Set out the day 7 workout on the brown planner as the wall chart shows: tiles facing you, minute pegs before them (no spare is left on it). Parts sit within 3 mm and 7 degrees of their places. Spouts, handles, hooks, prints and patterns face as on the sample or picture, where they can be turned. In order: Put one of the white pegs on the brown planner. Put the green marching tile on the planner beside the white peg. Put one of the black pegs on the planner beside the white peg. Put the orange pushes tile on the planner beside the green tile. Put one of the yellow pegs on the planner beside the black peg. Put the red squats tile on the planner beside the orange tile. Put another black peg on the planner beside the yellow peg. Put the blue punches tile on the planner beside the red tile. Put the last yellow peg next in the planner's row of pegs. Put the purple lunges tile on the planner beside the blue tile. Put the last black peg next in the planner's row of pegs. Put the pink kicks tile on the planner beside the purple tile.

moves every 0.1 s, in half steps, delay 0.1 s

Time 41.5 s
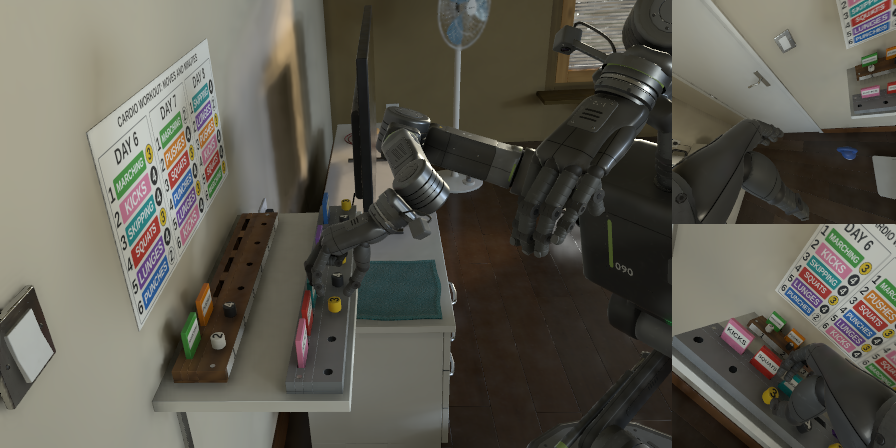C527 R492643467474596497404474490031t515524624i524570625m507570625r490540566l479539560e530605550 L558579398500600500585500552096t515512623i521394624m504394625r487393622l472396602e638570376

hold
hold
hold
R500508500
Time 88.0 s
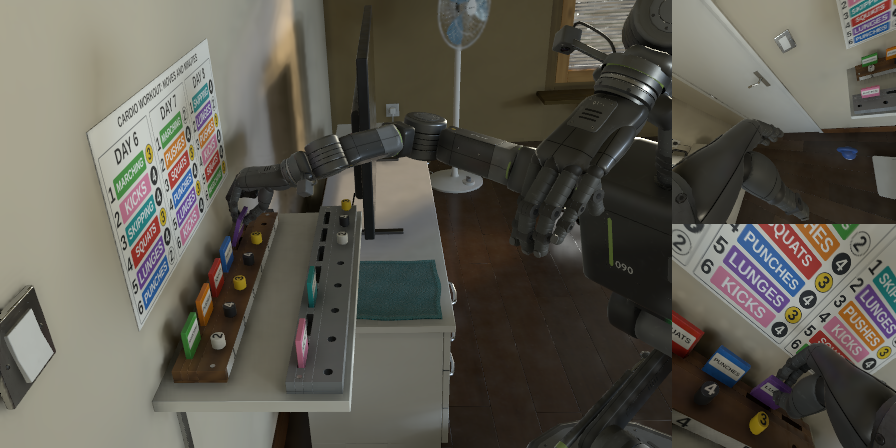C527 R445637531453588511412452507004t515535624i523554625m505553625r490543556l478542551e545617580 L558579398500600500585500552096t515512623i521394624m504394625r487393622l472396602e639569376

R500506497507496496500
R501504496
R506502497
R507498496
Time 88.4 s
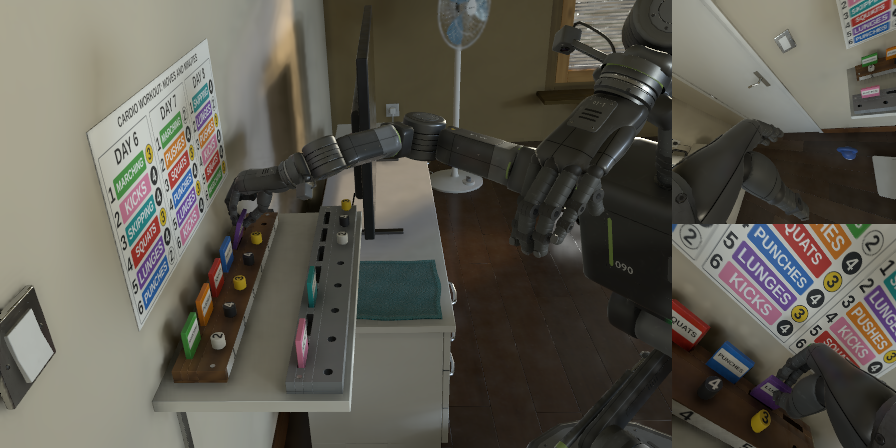C527 R445638530455589513411455503004t515535624i523554625m505553625r490543556l478542551e544617579 L558579398500600500585500552096t515512623i521394624m504394625r487393622l472396602e639569376

R510498496
R508496494499500499500
R500498497498498490500
R489500503494498480500t501521492i498489496
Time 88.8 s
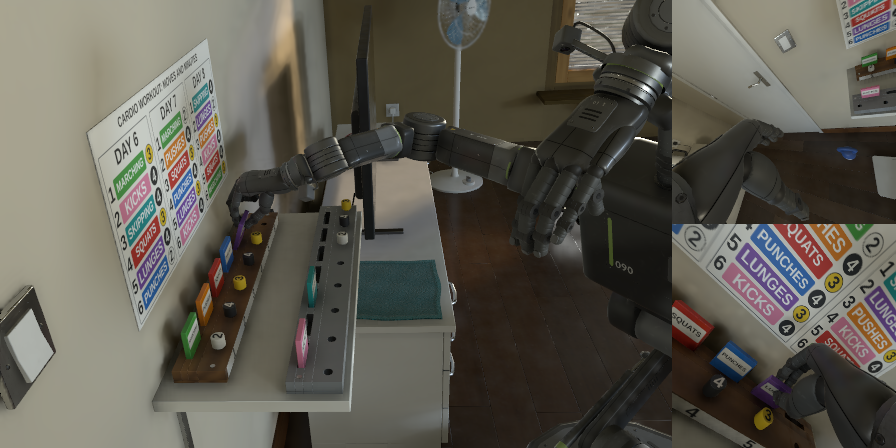C527 R446639530456589513411455503004t515535624i523554625m505553625r490543556l478542551e545617579 L558579398500600500585500552096t515512623i521394624m504394625r487393622l472396602e639569376

R482504507492498473500
R480508506491498472500
R489504503493500482500
hold
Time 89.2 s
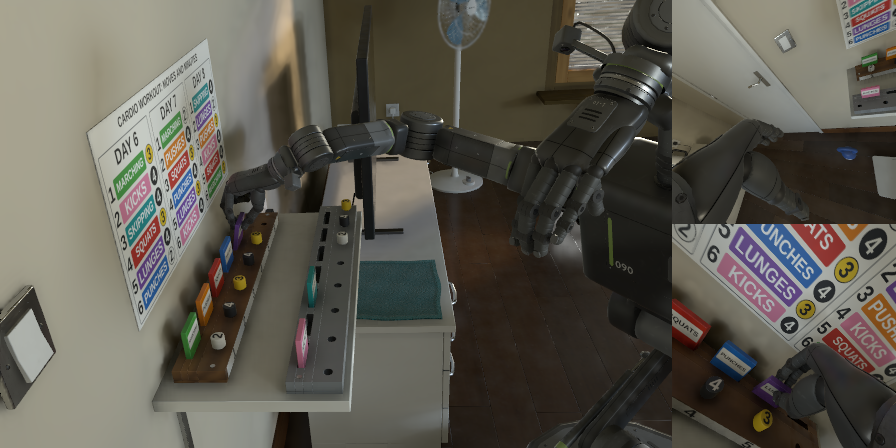C527 R443640531470595508405470503003t515534624i524553625m505553625r490543556l478542551e542615575 L558579398500600500585500552096t515512623i521394624m504394625r487393622l472396602e639569376

hold
hold
R497506503497500500500
R492514506496498502500t500517494i498492497m501493497
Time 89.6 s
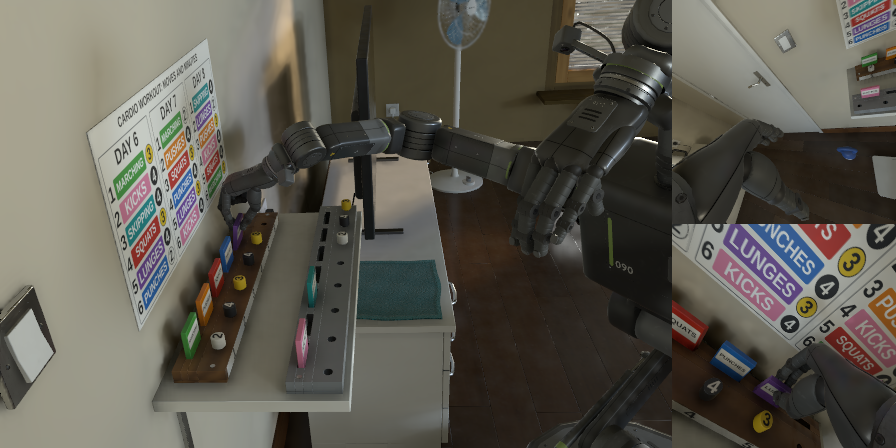C527 R442640531473596506404473504003t515534624i524553625m505553625r490543556l478542551e541615574 L558579398500600500585500552096t515512623i521394624m504394625r487393622l472396602e639569376

R493512504t500506498i499497499m500498499
R497500503499500501500t500499500i500501500m499500500
Ri500501500m499501500
R501498499t500498500i500502500m500502500
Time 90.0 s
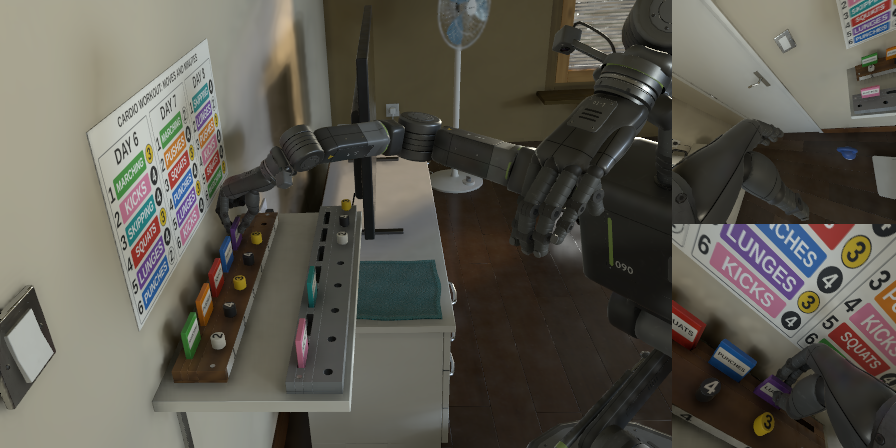C527 R441643531473596504404473504005t515534624i524554626m505554626r490543556l478542551e541615575 L558579398500600500585500552096t515512623i521394624m504394625r487393622l472396602e639569376

R501498499500500500500t500498500i500502500
Rt500495500i500507499m500507499r500499501l500499501
Rt500495500i500508499m500507499r500499502l501498504
Rt500498500m501506500r500498506l500499503
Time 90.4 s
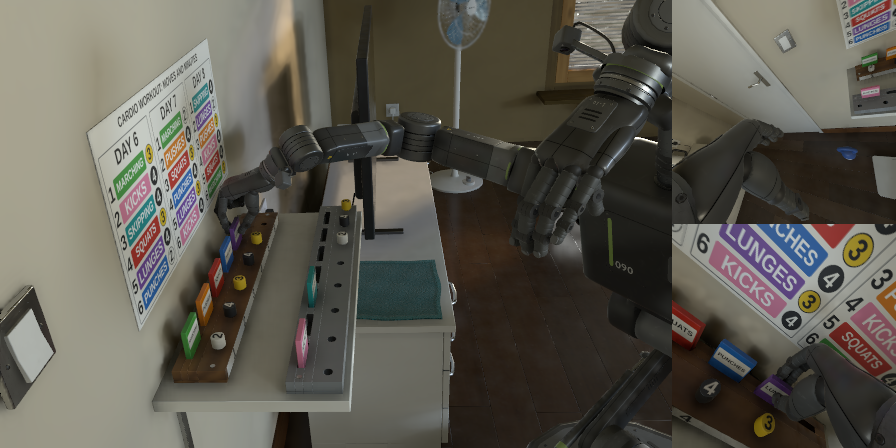C527 R440643531473596504404473504011t515531624i524557626m505557626r490543556l478542551e541615574 L558579398500600500585500552096t515512623i521394624m504394625r487393622l472396602e639569376

Rt500502500r500499504l501498505
R503492500m501501500r500499507l500500503
R503478500t500502500i499500501r500499505l500500503
R507460501t500497500i499503501m500504500r500499504l500500502
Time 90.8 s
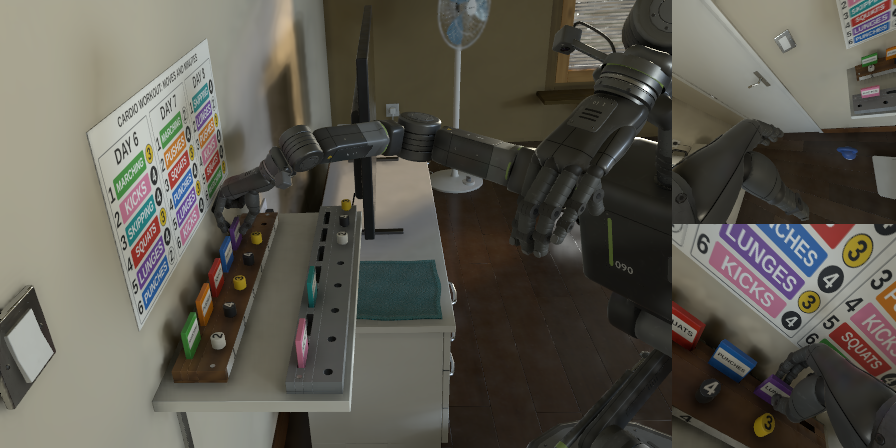C527 R440643531473596504404473504018t515530624i524564625m506563625r490541561l478540556e541615574 L558579398500600500585500552096t515512623i521394624m504394625r487393622l472396602e639569376

R531446505500496500500t500493500i499506500m500508500r500500502
R558442511499492501500i500506500m500511501r500500501
R587462522499490499500m500506500l501500501
R605482526499492499500m500501500
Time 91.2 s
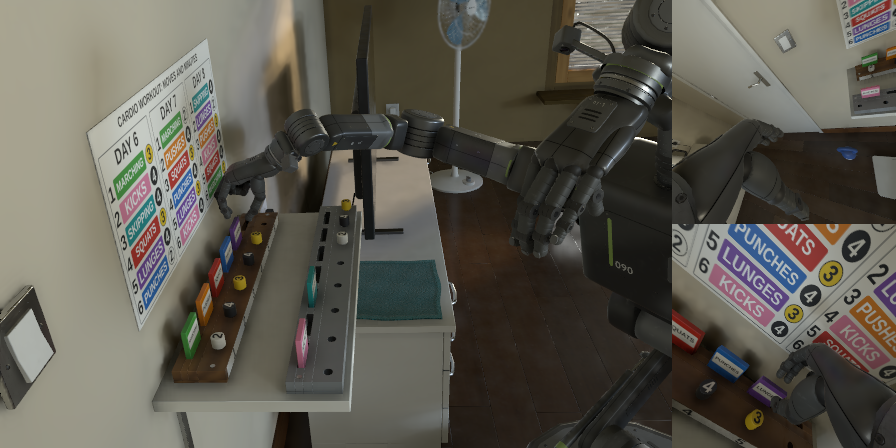C527 R446634532473596503404473502029t515525624i523569625m506569625r490540566l478540558e543615577 L558579398500600500585500552096t515512623i521394624m504394625r487393622l472396602e639569376

R612496527499492499500
R614500526499492499500l500499501
R615498527499492499500
R617498526499492499500
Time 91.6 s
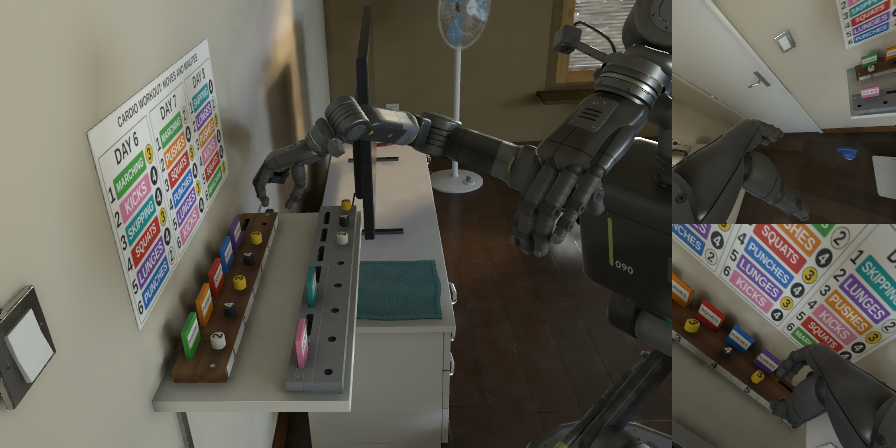C527 R466632537473596500404473497032t515523624i524570626m506571625r490540566l479540559e556622590 L558579398500600500585500552096t515512623i521394624m504394625r487393622l472396602e639569376

R617498526500492497500
R612502524500492497500e564550531
R592524522500494497500e563556527
R568548516499494499500
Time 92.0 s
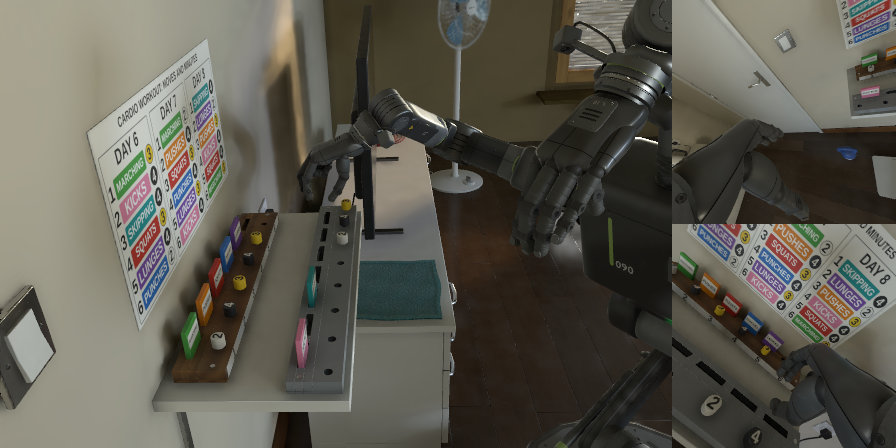C527 R489632542473596498404473492032t515523624i524570626m506570625r490540566l478539559e569630599 L558579398500600500585500552096t515512623i521394624m504394625r487393622l472396602e639569376

R540556508
R517550502
R504528498
hold
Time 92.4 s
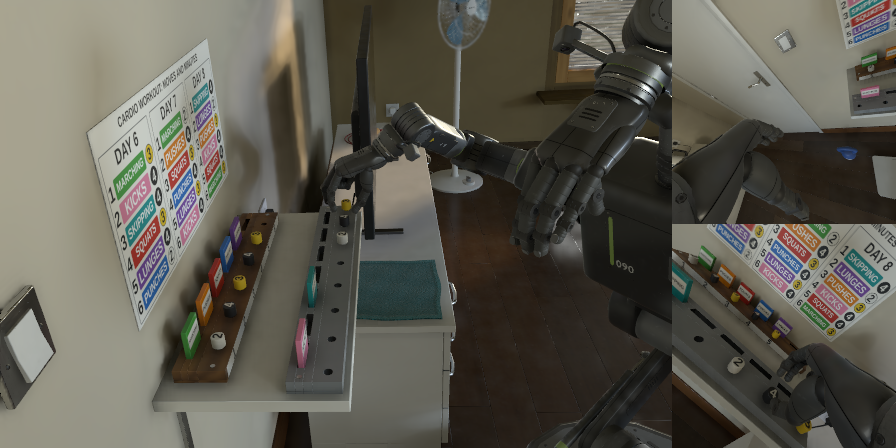C527 R498642544473596497404473490032t515523624i524570626m506570625r490540566l478539559e580638602 L558579398500600500585500552096t515512623i521394624m504394625r487393622l472396602e639569376

hold
hold
R503508500
R503518500t500503500i500496500m500497500
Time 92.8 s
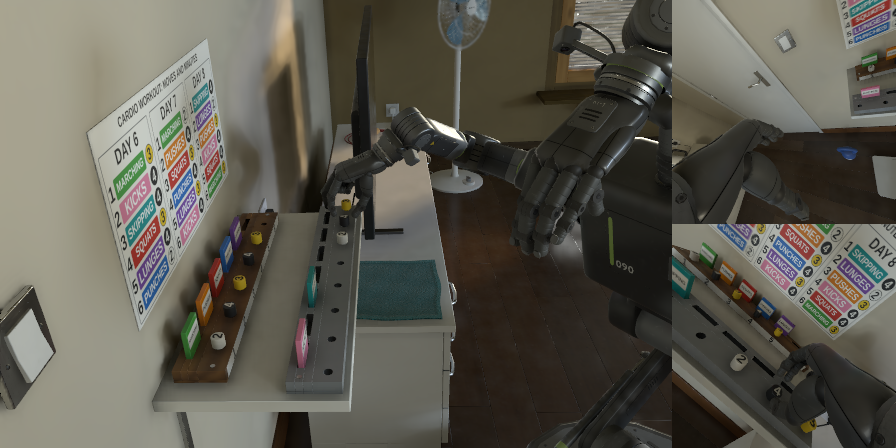C527 R498644544474596497404473490032t515523624i524570626m506570625r490540566l478539559e580639602 L558579398500600500585500552096t515512623i521394624m504394625r487393622l472396602e639569376

R503520500t500505500i500494500m500495500
R501512499
R501506499t500504500i500494500m500495500
Rt500504500i500494500m500495500
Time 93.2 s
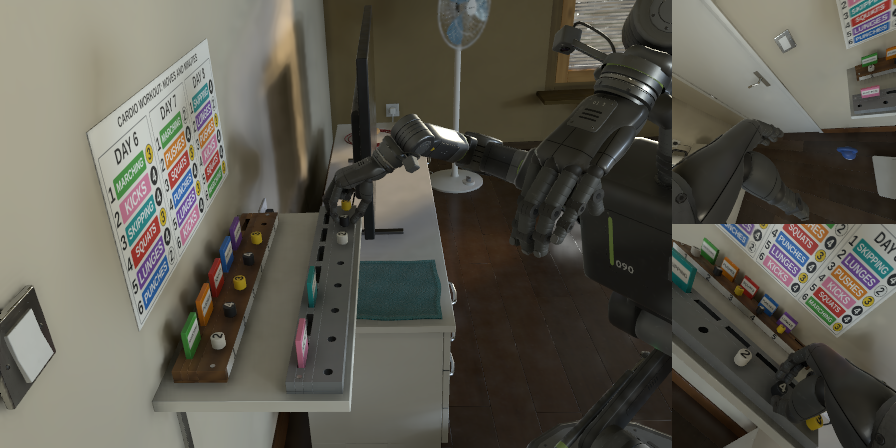C527 R498648544474596497404473490023t515528624i524565626m506566625r490540566l478539559e582639603 L558579398500600500585500552096t515512623i521394624m504394625r487393622l472396602e639569376

Rt500504500i500494500m500495500
Rt500504500i500494500m500495500
Rt500503499i500497499m500498499
R503494500t501512497i499494498m500495498r500500498l501500499
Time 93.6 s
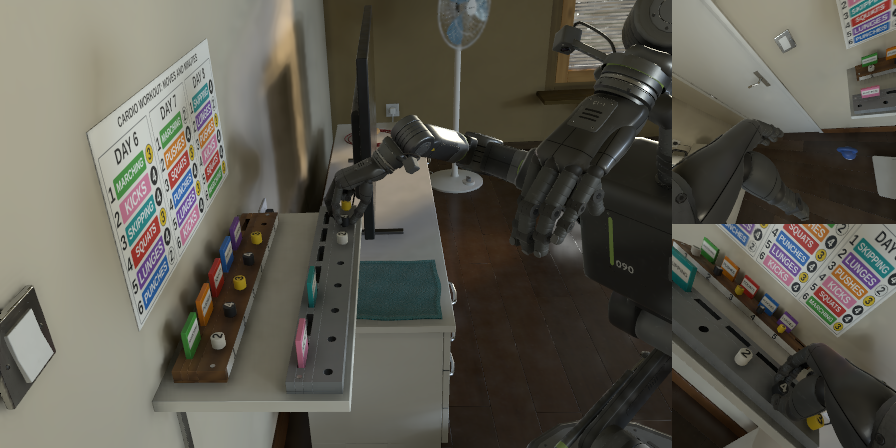C527 R498648544474596497404473490016t515529625i524559626m506562626r490540566l478539559e582639603 L558579398500600500585500552096t515512623i521394624m504394625r487393622l472396602e639569376

R503480500t502520493i498492496m500492496r500500497l501501497
R503460500t502522492i498491496m500491496e483496495
R501436499500500500500t502522492i498489496m499490495r500500497e466492489
R499420499t502521493r500500497l501500498
